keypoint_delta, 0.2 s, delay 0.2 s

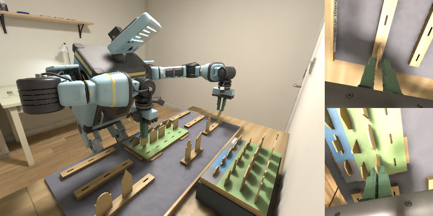R -67 351 585, 0 100 0, 76 0 -65, 2. L 354 329 867, 0 100 0, -76 0 65, 14. Base. Camera 444, 1 36 93, 100 -3 0

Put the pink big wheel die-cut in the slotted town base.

R500512500503501497497501503 L500523500511501491489501509
